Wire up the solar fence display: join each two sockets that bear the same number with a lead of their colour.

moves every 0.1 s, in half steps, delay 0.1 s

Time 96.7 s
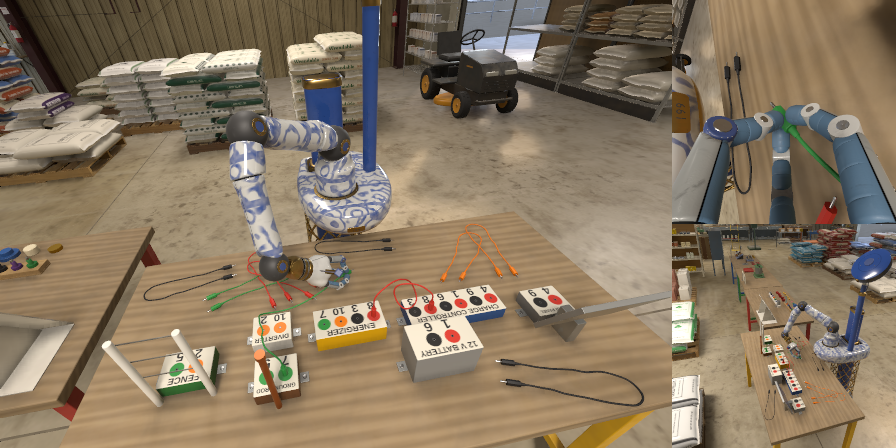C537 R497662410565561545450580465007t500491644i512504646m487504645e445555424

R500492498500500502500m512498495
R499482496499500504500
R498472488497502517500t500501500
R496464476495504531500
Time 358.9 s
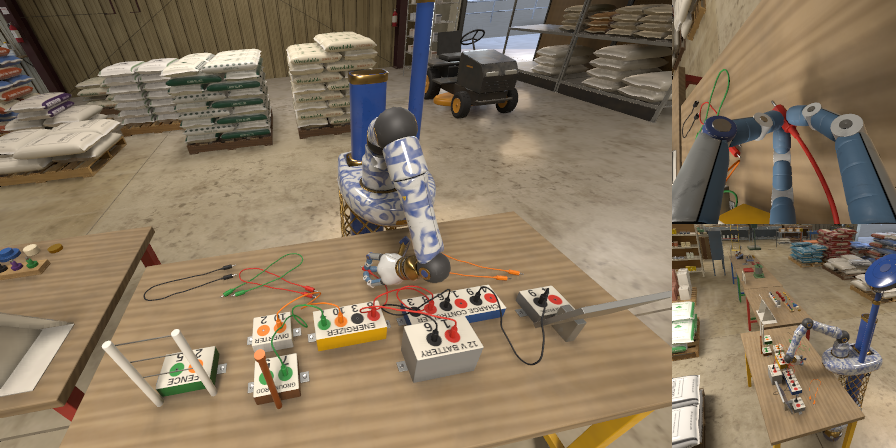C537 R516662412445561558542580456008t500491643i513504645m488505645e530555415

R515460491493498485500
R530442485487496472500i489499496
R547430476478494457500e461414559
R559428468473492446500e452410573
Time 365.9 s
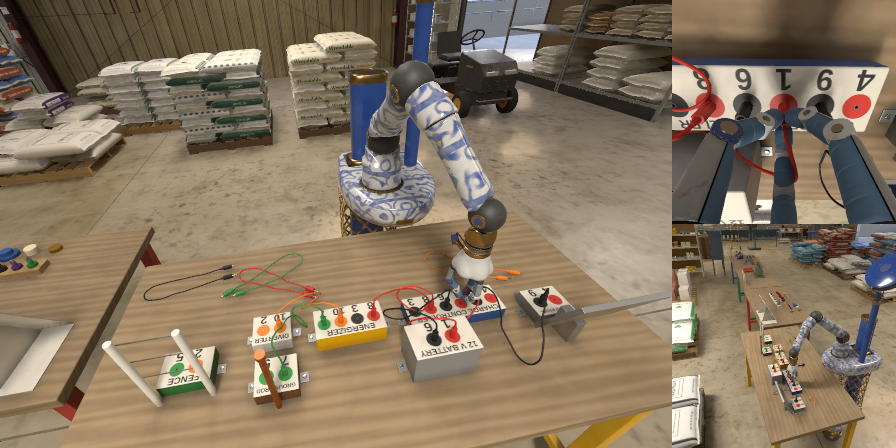C537 R576655381500600499594500467004t500490647i509504647m491505647e540536428

Rt500507497
R500520500
R500506500
R500494500
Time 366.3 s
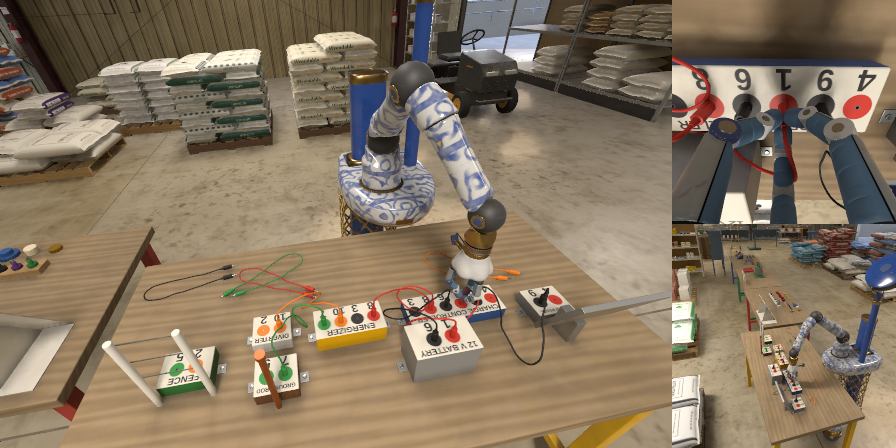C537 R576655381500600499594500467003t500491647i509504646m491504646e540536428

R500492500
hold
Rt500507496i490495494m510495495
Rt500508496i489495494m511495494
R500500500t500509495i488494493m512494493
Rt500510495i487493492m513493492
Ri486493492m514493492
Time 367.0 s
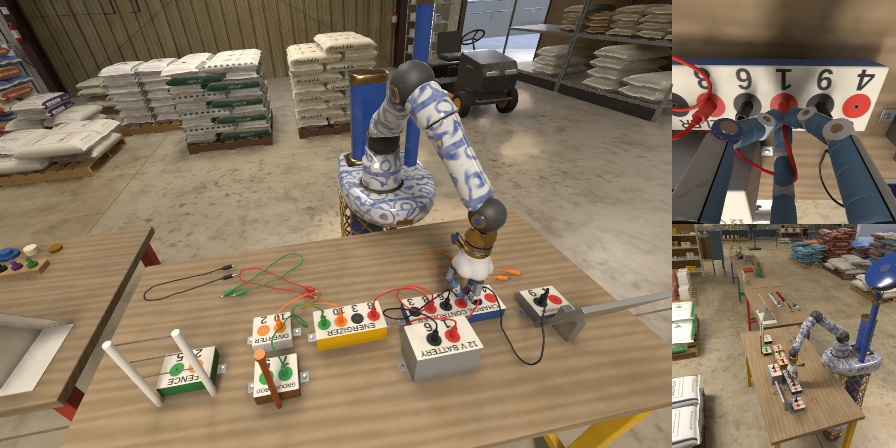C537 R576654381500600500594500467002t500491647i508504647m492504647e540535428

Rt500511494i485492491m515492491
hold
R500498500t500507495i489495493m511495493
R500496500t500497498i500501497m500501497
Rt500488500i509507500m491506500
Rt500487501i511508500m489507500
Ri510507501m488508501
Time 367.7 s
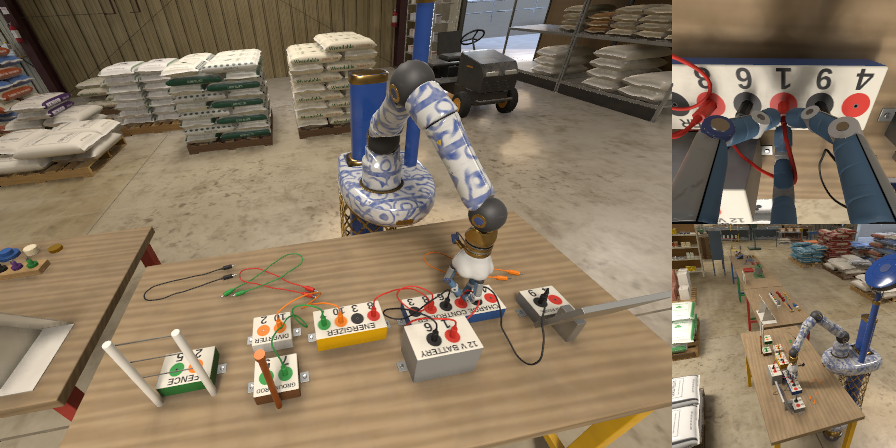C537 R576654381500600500594500467013t500484646i512507646m488506645e540535428

Ri505503500m491506501
Rt500499500i502501500
Rm497503501
hold
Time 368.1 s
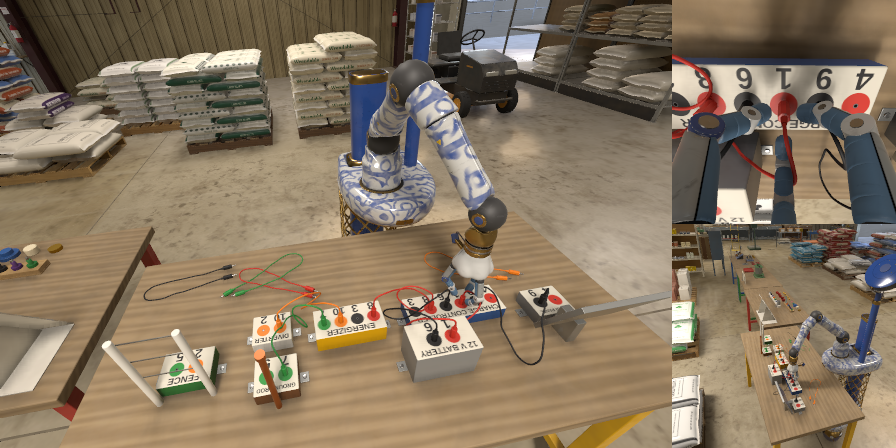C537 R576654381500600500594500467031t500478647i519511646m478513647e540535428

hold
R500492500m500500501
R500482500m501500500
R498466500m502499500
R498452500
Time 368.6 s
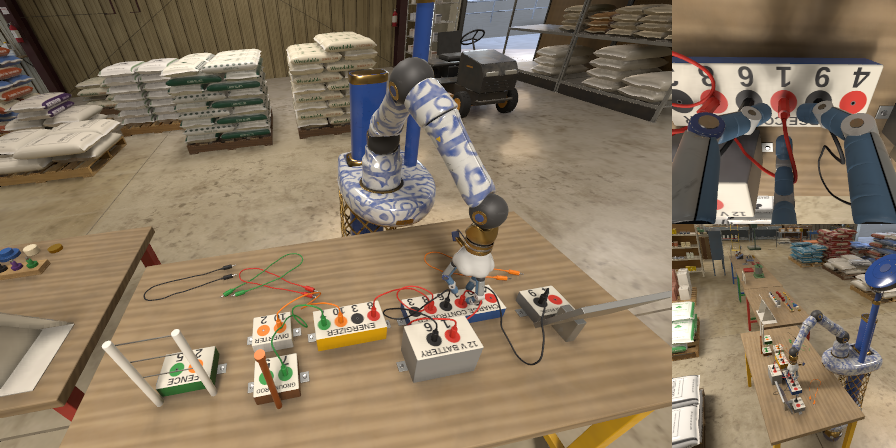C537 R576651381500600500594500466030t500478647i519511646m478513647e540534429

R487448506m502499500
R470454515499498504500
R440470526499496508500
R417488536498492513500
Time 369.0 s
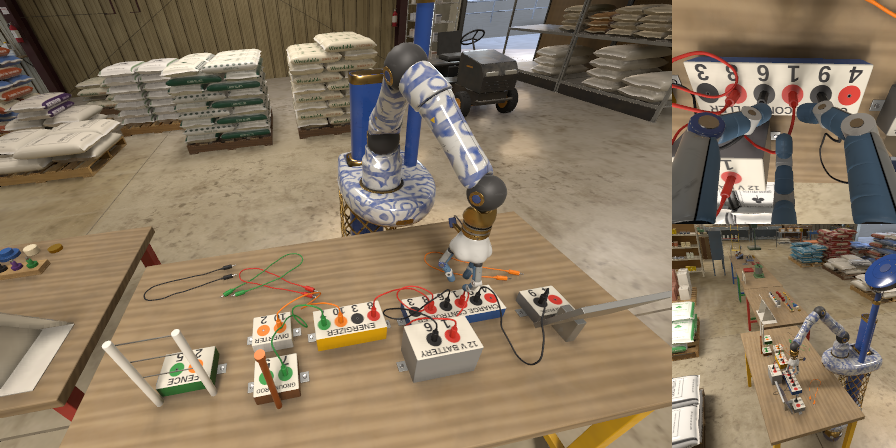C537 R571641383498600499595501467029t500478647i519511646m480512647e537528435

R398500544497488521500
R391504549496484527500
R389504549498480535500
R387504550499478541500
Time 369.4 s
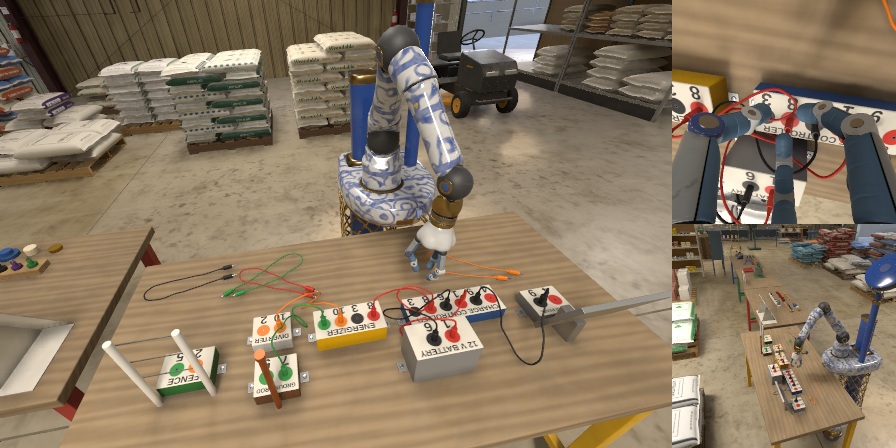C537 R548641392483598495596515477029t500478647i519511646m480512647e534520444

R389504549499476545500
R389506549500474547500
R393518549502476550500
R396534546505476554500e531532458
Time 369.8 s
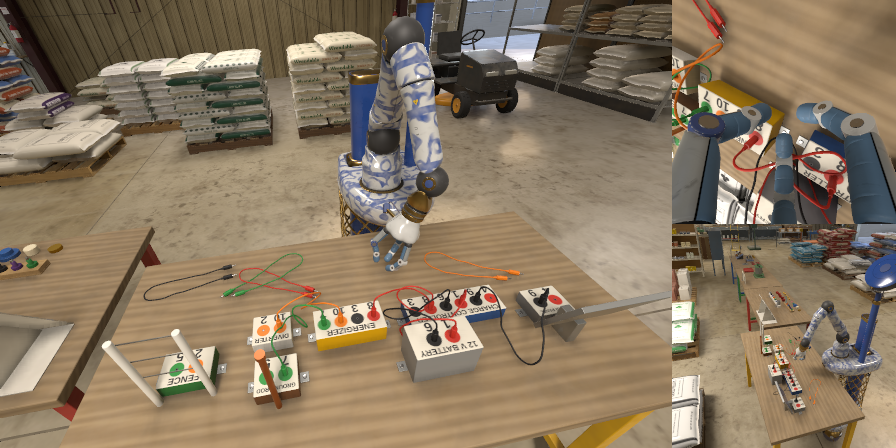C537 R523642403455588489589545493029t500478647i519511646m480512647e537517450

R407546540507476554500
R419552536509478551500
R440544526507484541500
R460532517503488528500
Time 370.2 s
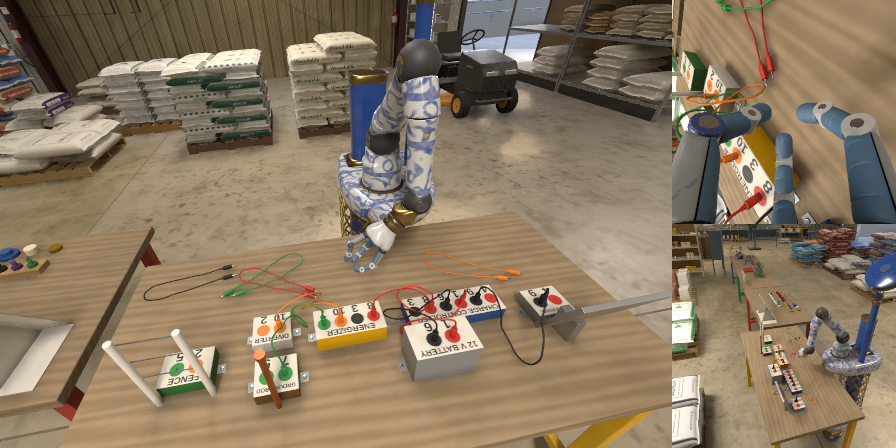C537 R503651412428567484567574510029t500478647i519511646m480512647e545527437

R479518510501494516500
hold
hold
hold
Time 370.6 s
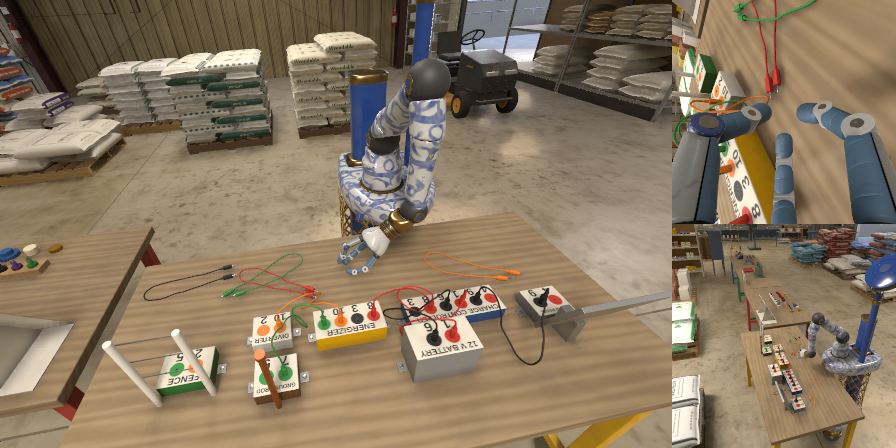C537 R499654413422560482559580513029t500478647i519511646m480512647e549535430

B500497500
B499490500
B498482500
B497474500
B497467500
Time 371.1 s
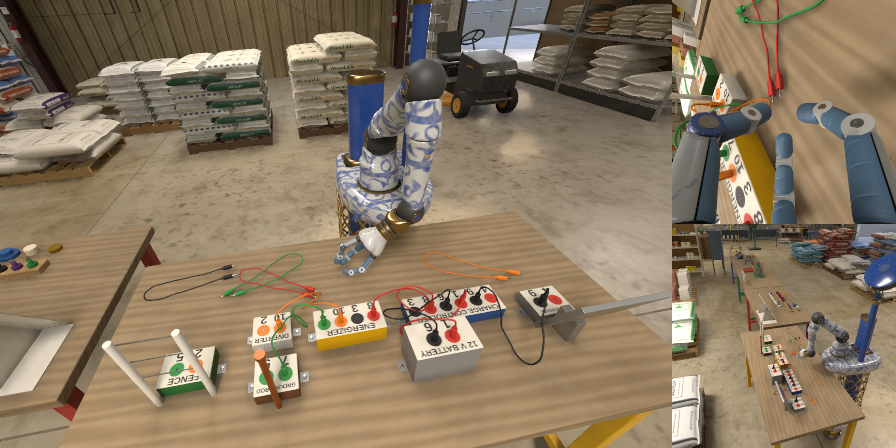C537 R495654413422560482559580513029t500478647i519511646m480512647e545535430

B497460500
B496455500
B495451500
B495448500
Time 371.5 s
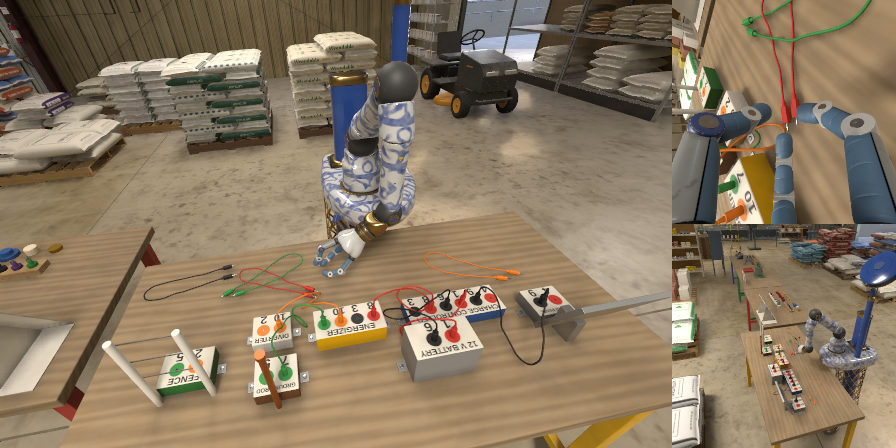C537 R479654412422560482559580513029t500478647i519511646m480512647e528535429

B495445500
B495444500
B495445500
B495447501
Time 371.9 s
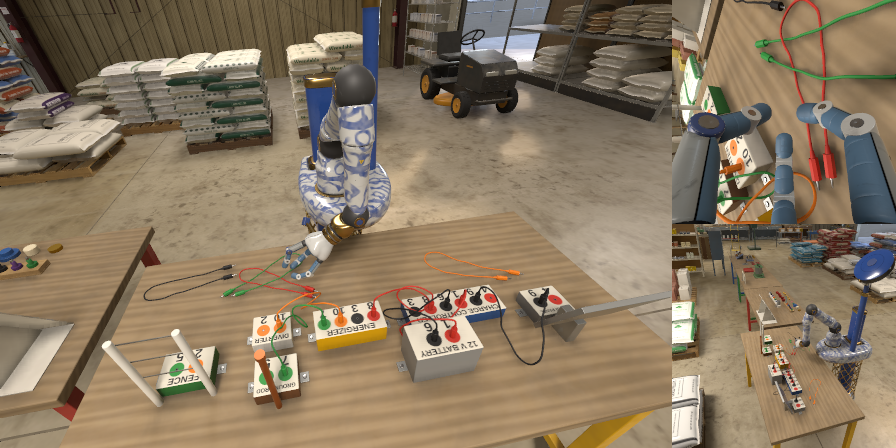C537 R455654410422560482559580513029t500478647i519511646m480512647e505535427

B495450501
B495454500
B496459500
B497465500
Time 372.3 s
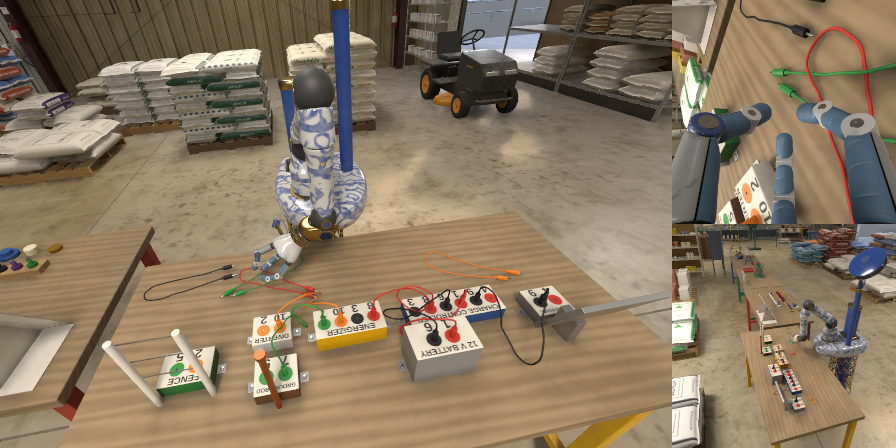C537 R434654409422560482559580513029t500478647i519511646m480512647e483535426

B498473500
B498480500
B499488500
hold
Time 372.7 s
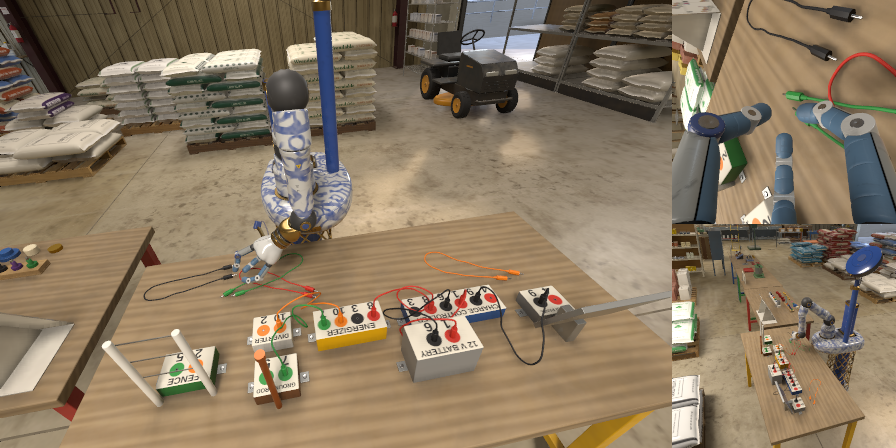C537 R421654408422560482559580513029t500478647i519511646m480512647e471535425

hold
hold
hold
R504512499500498500500
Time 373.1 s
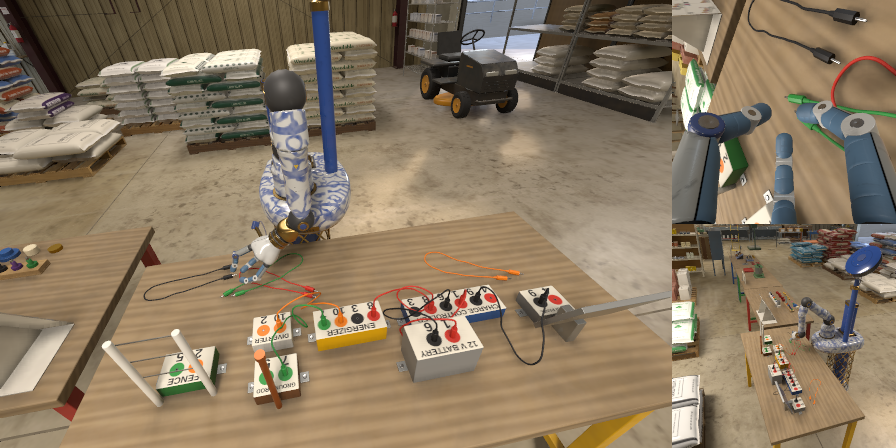C537 R420654408422560482559580513029t500478647i519511646m480512647e470535425

R512524498
R514534500502496500500
R514538500
R510532498
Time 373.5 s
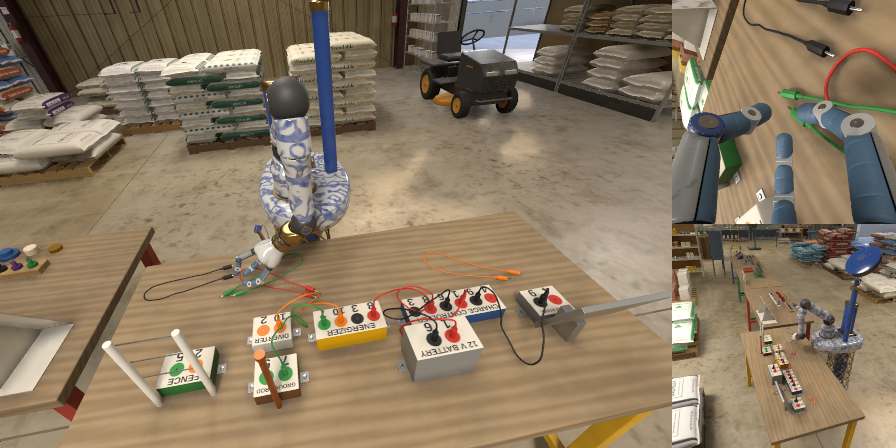C537 R422659408422560481558580514029t500478647i519511646m480512647e472540422

R506520499500498500500
R502510500
hold
hold
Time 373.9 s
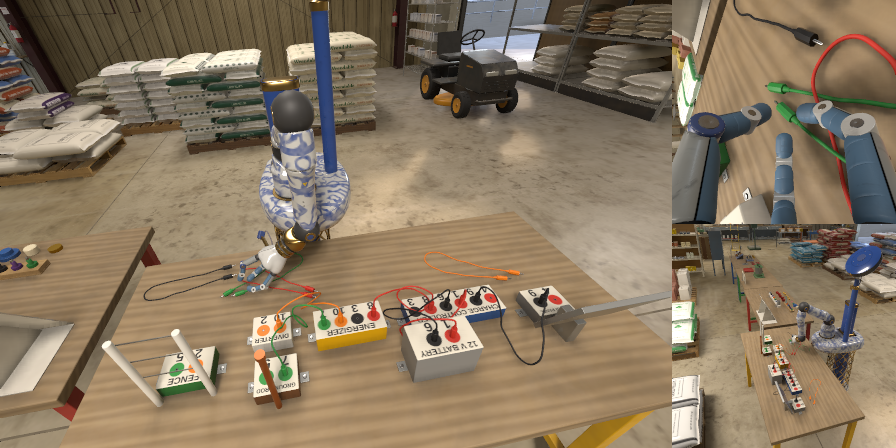C537 R423664408422560480558580515029t500478647i519511646m480512647e474545419

hold
R488506492500502498500
R479516483500506498500
R477522484
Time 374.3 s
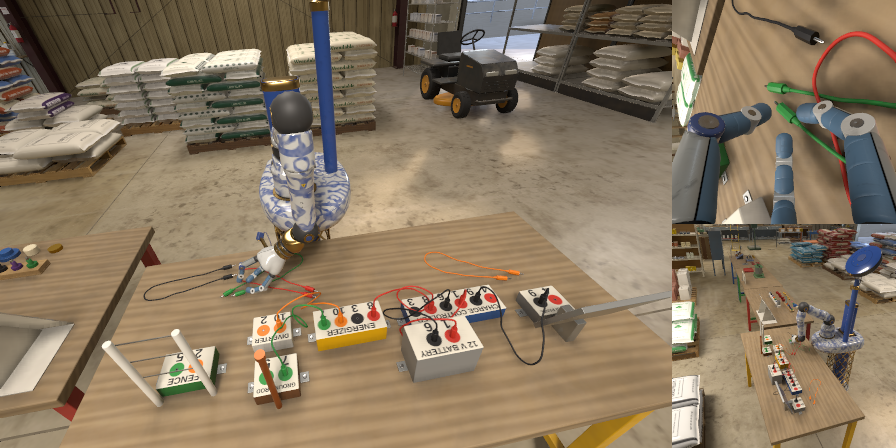C537 R422665407423561481559580515029t500478647i519511646m480512647e473545419

R482522487500504500500
R489520494
R493518497
Ri500500501
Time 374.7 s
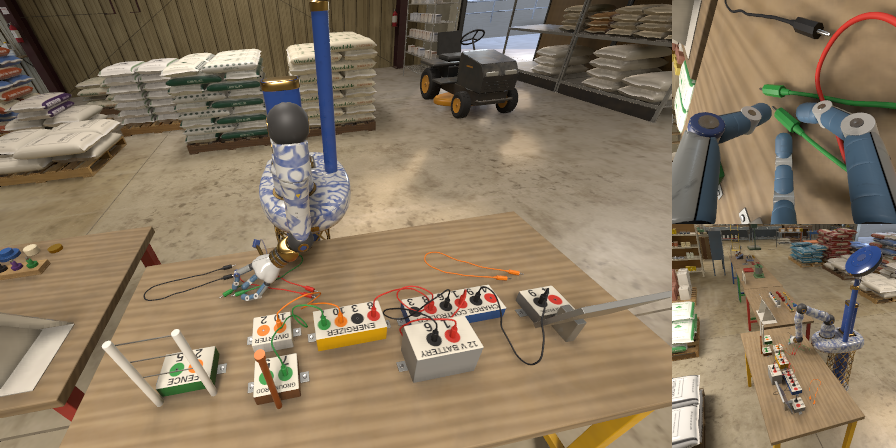C537 R419669405422560483559580513028t500478647i519510646m481510646e471550416

R498506498
Ri500504501
Ri500505501m499505501
Rt500503500i497503501m502503501
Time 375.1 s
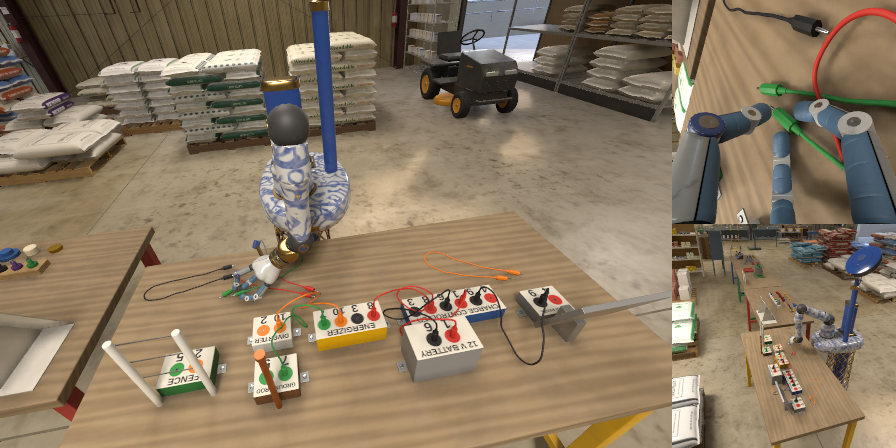C537 R419670404422561483559579513026t500478647i519507646m481508646e471550415

Rt500508500i492499501m507499501
Rt500503500i498502500m502502500
Rt500505498i493499497m507499498
Rt500508497i489497495m511496496
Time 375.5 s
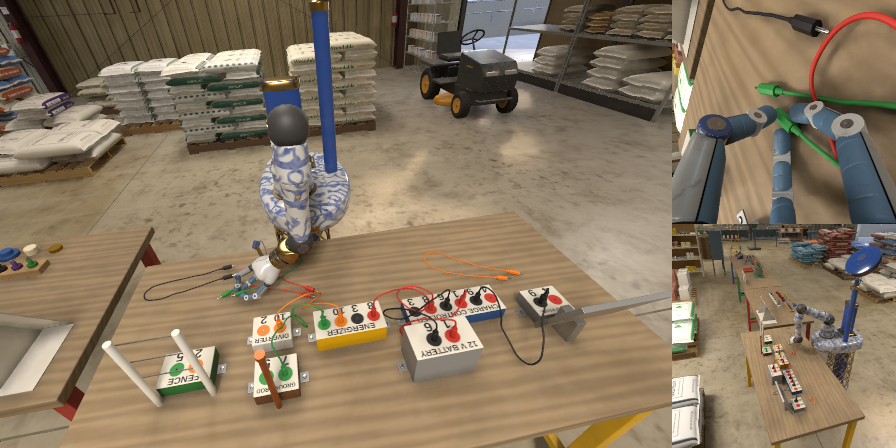C537 R418670404422561483559579513017t500483647i515505646m485506646e471551415

Rt500509496i488496495m511495495
R500502500
Rt500503499m510497495
hold
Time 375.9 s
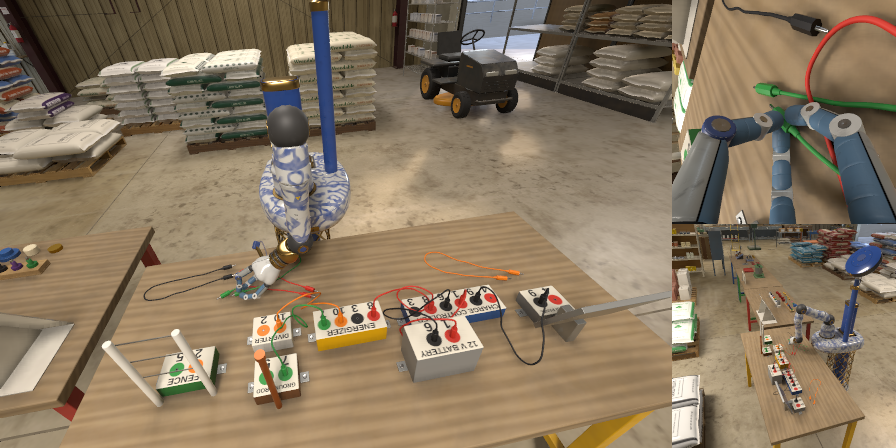C537 R418670404422561483559579513007t500491643i512502644m488504645e471551415

hold
R500502500i490499496
hold
R500502500
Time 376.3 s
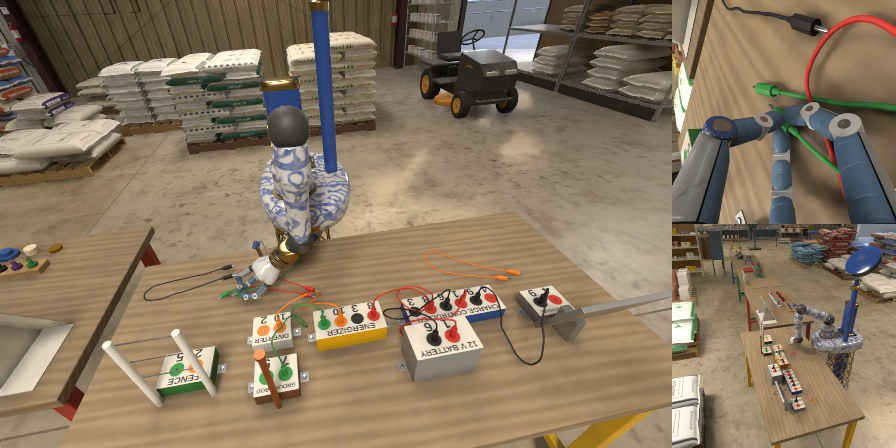C537 R418671404422561483559580513007t500491644i512502644m488504645e471551415

hold
hold
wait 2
R500494500
R500484500
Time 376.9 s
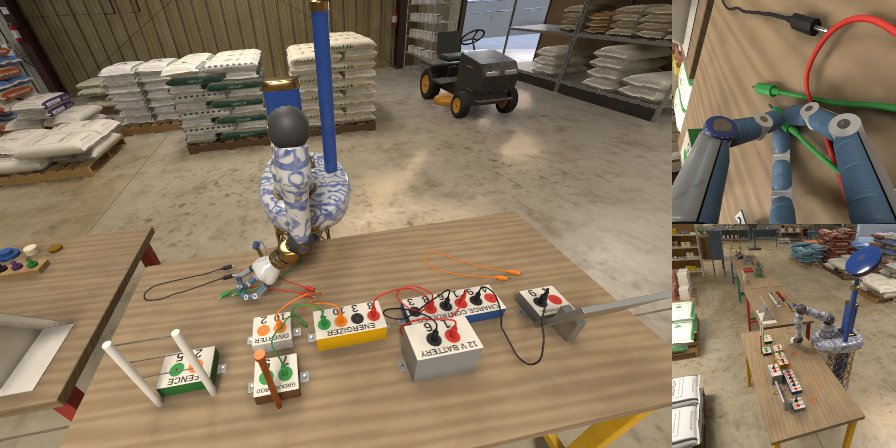C537 R419671404422561483559580513007t500491644i512502644m488504645e471551415

R498476500
R498470500
R500466500
R500466500
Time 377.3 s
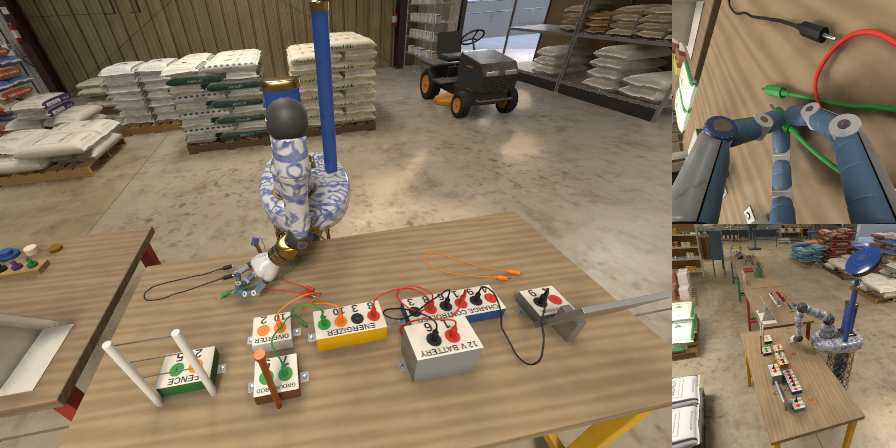C537 R418666404422561483559579513007t500491644i512503645m488504645e470547417

R500478500
Ri490498496
hold
hold
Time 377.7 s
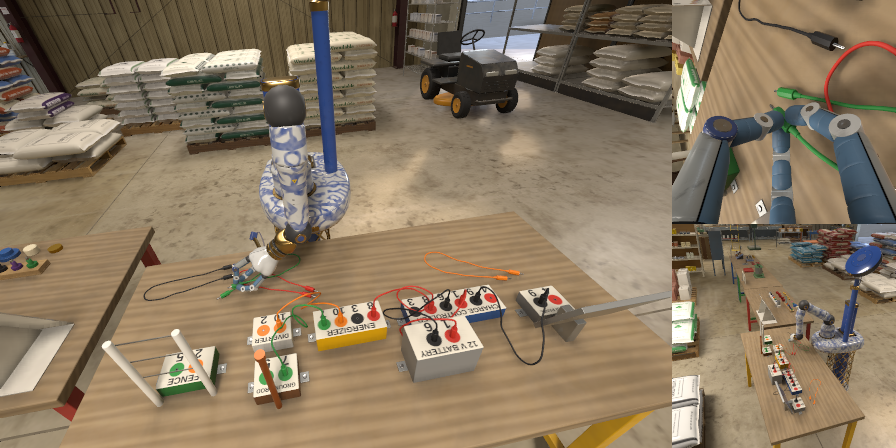C537 R418661404423561483559579513007t500491644i512503645m488504645e470542420

R500488500
R500474500
R498454500
R496436501500504500500
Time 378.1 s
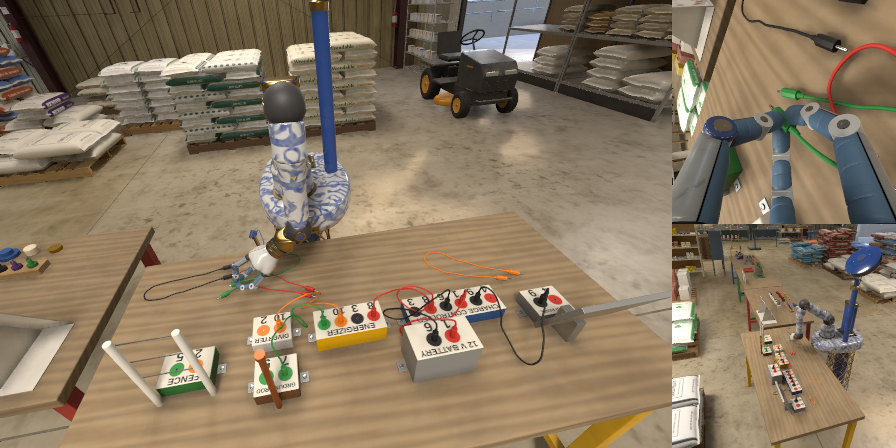C537 R419659404422561483559579513007t500491644i512503645m488504645e469540422

R494414503500508500500
R490398504500514498500
R487386506500520498500
R485378509502524498500
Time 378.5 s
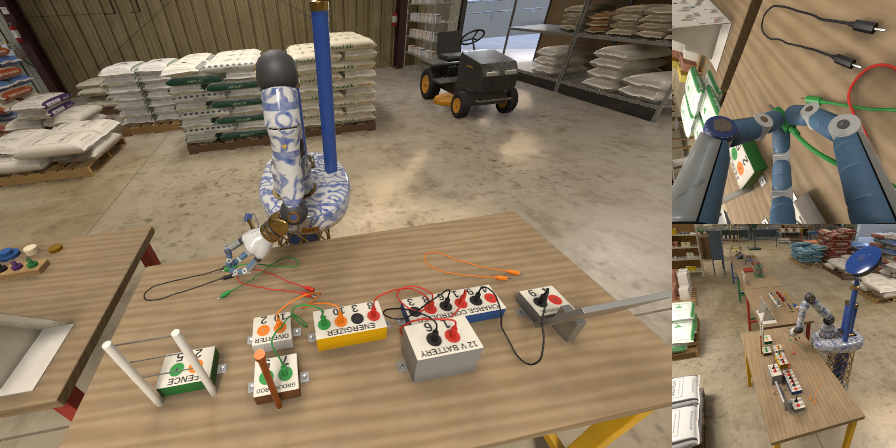C537 R417641405422562487561579509007t500491644i512503645m488504645e465524436

R485374509502528500500i489498495
R485374509500528500500
R485374507500528502500
R483374507502528502500
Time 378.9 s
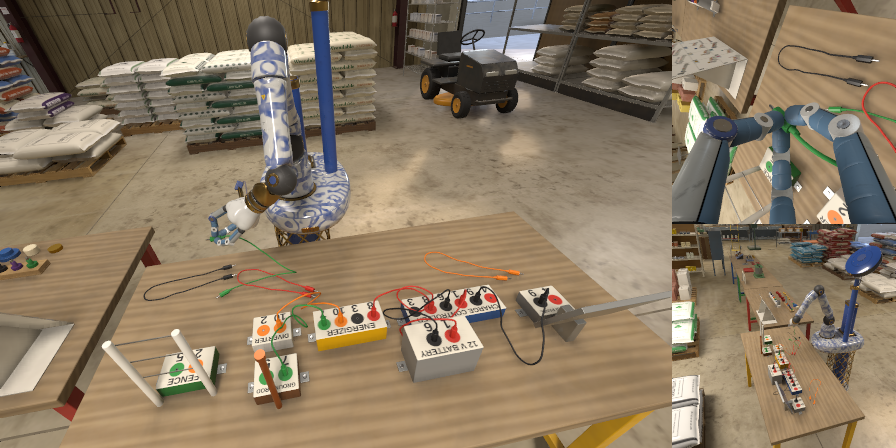C537 R415615407423563501563577498007t500491644i512503645m488504645e459511457

R485374507503526504500
R489374504501524506500
R492374503501522506500
R496376501503520506500
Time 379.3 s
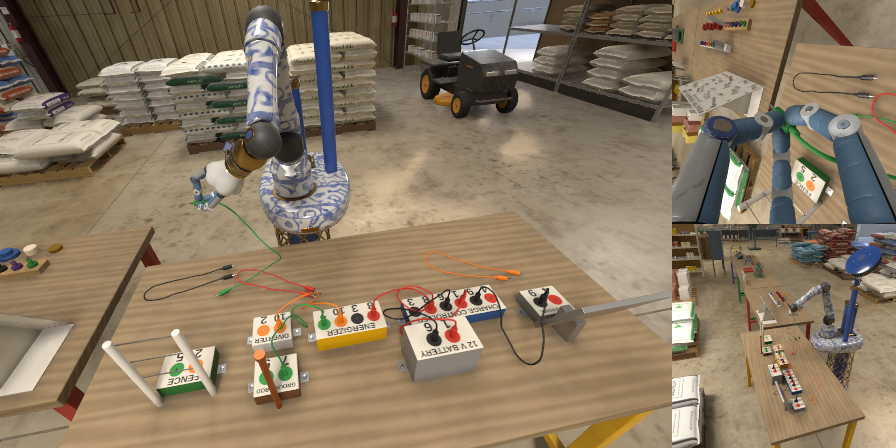C537 R412588409424563515561578487007t500491644i512503645m488504645e456507469

R498382498503516506500
R500390498501512504500
R500404500501508504500
R498418500
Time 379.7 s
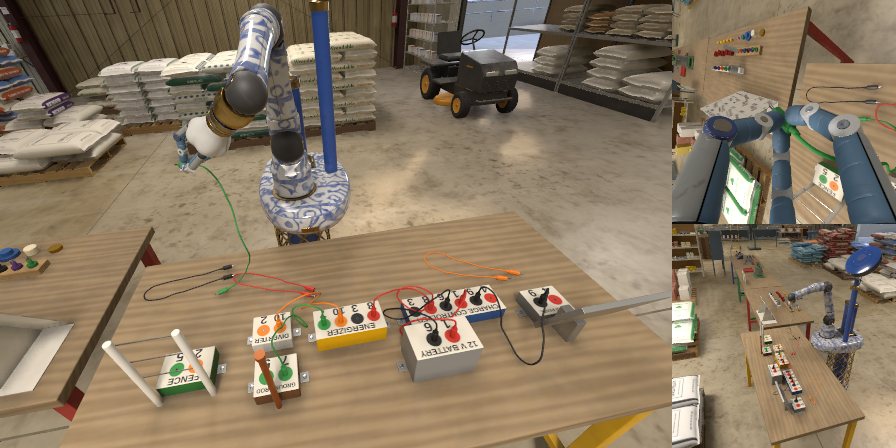C537 R411563409425561524558579481007t500491644i512503645m488504645e456506473

R500430498501502504500
R500434498
R500434498
R500432498
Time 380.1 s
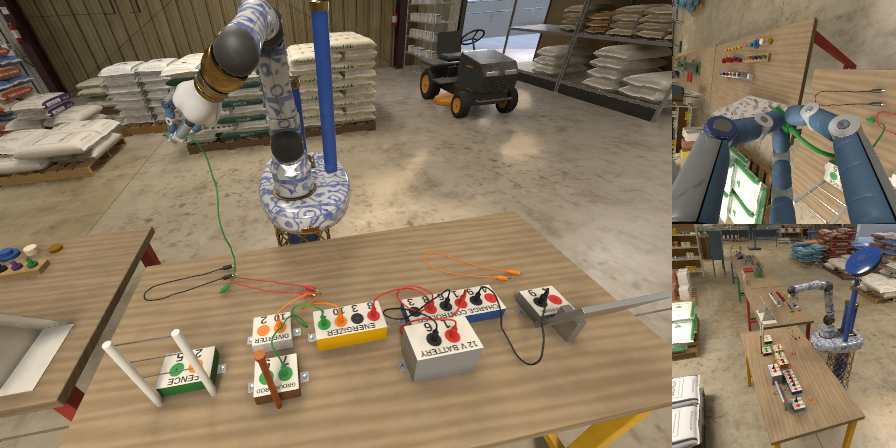C537 R411547409425560526557580480007t500491644i512503645m487504645e455506474

R500432500
R500436500
R500450500
R500466500
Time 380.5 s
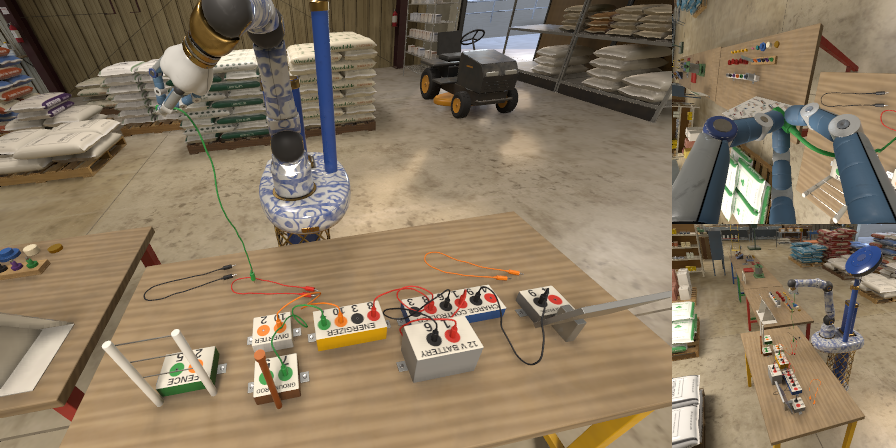C537 R411532409424560526557580480007t500491644i512503645m487504645e456506474

R500482500
hold
hold
Rm510498496
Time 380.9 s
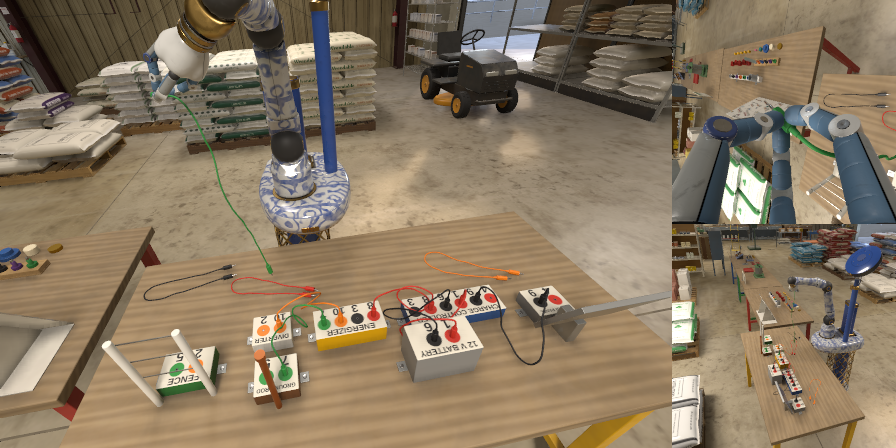C537 R411528409424560526556580480007t500491644i512503645m487504645e456507473

hold
hold
Rm511497495
hold
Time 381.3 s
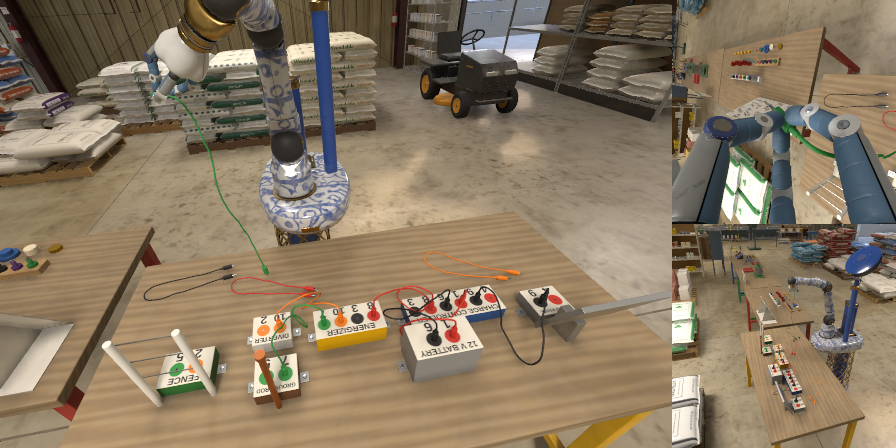C537 R411528409424560526556580480007t500491643i512503645m487504646e456507473

hold
hold
hold
hold
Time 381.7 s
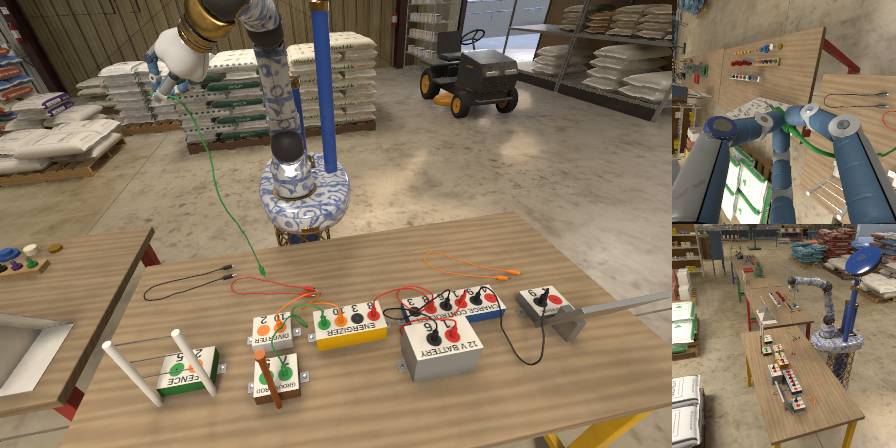C537 R411528409424560526556580480007t500491643i512503645m487504645e456507473

Ri490497495
hold
hold
hold
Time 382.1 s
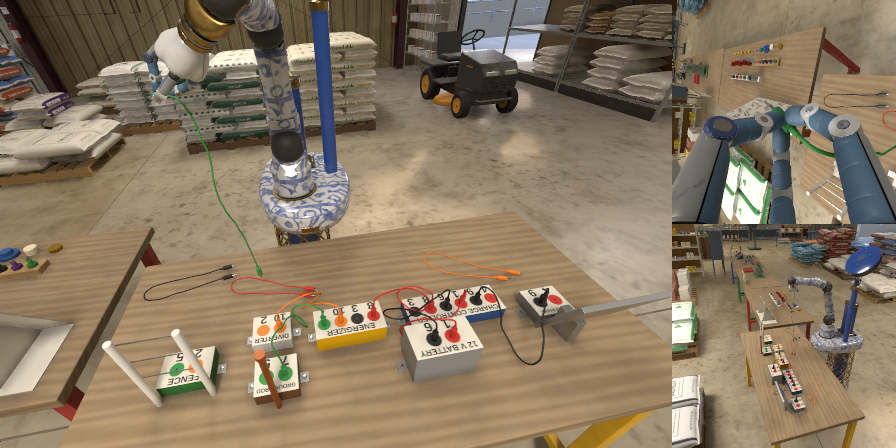C537 R411528409424560526556580480007t500491643i512503645m487504645e456507473

hold
hold
hold
hold
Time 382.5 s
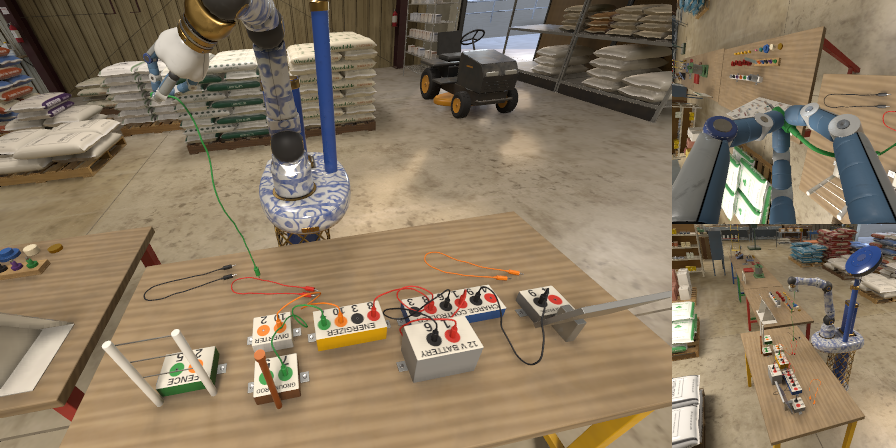C537 R411528409424560526556580480007t500491644i512503645m487504645e456507473

hold
hold
hold
hold
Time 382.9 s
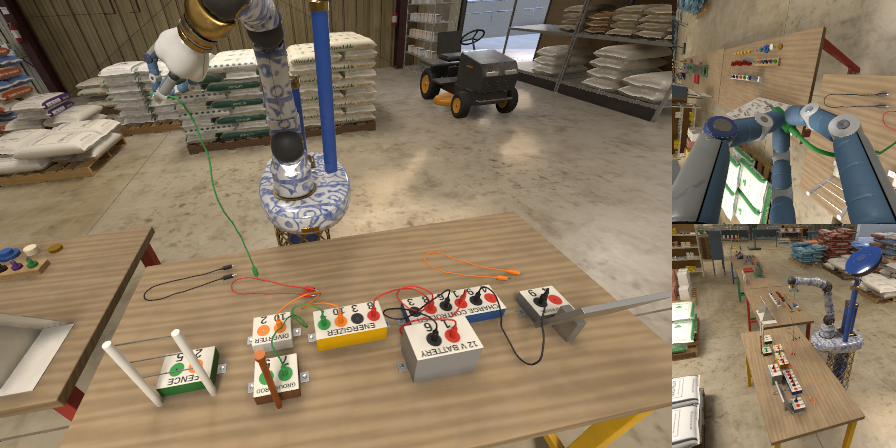C537 R411528409424560526556580480007t500491644i512503645m487504645e456507473

hold
hold
hold
hold
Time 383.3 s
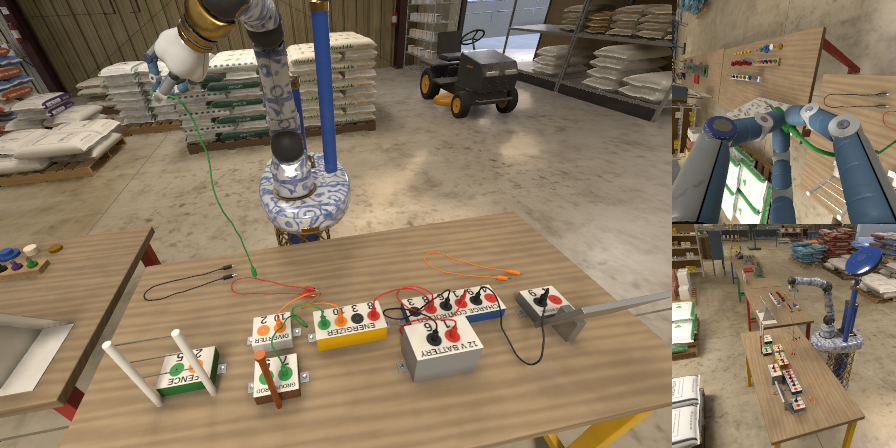C537 R411528409424560526556580480007t500491644i512503645m487504645e456507473

hold
hold
hold
Rt500501500
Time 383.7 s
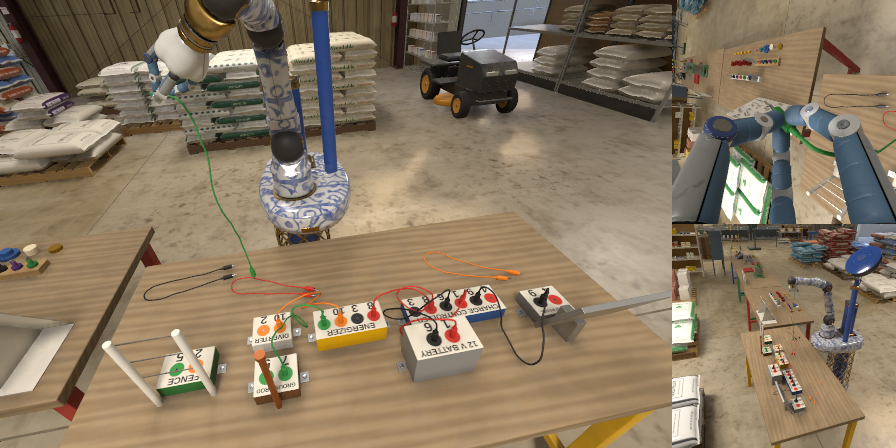C537 R411528409424560526556580480007t500491644i512503645m487504645e456507473

hold
hold
hold
hold
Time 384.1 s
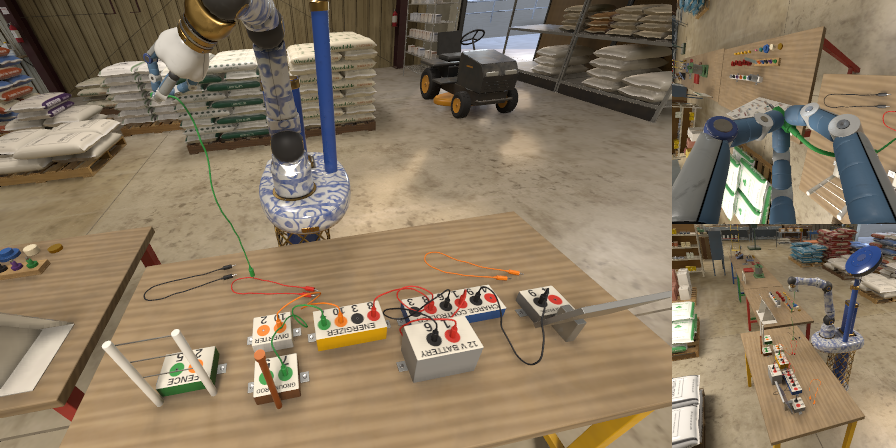C537 R411528409424560526556580480007t500491644i512503645m487504645e456507473

hold
hold
hold
hold
